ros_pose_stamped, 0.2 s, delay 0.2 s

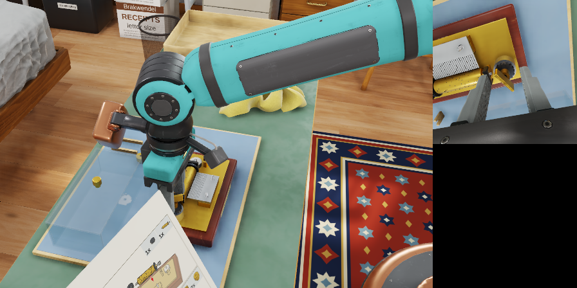R 682 210 90, 0 -1 -100, -8 100 -1, 39. Camera 429 679 662, 27 -71 -65, -93 -37 2
pose: {position: {x: 0.6818, y: 0.2103, z: 0.0902}, orientation: {x: 0.042, y: -0.999, z: 0.003, w: 0.001}}
gripper: {position: 0.0389}

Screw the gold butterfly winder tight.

pose: {position: {x: 0.6816, y: 0.2097, z: 0.0907}, orientation: {x: 0.293, y: -0.956, z: 0.003, w: 0.001}}
gripper: {position: 0.0040}
